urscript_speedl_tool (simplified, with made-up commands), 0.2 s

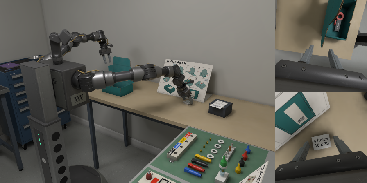R 359 727 1639, 40 89 22, 48 0 -88, 76. L -291 528 2118, 21 96 -21, -63 -3 -78, 48. Base. Camera 1607, -1 37 93, 100 3 0

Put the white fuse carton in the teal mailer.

right: speedl(in_tool([-0.022, -0.002, 0.040, 0.00, 0.00, 0.00]), a=5)
right: rq_move(79)
left: speedl(in_tool([0.000, 0.000, 0.000, 0.00, 0.00, 0.00]), a=5)
left: rq_move(145)
set_base([0.000, 0.000, 0.00])
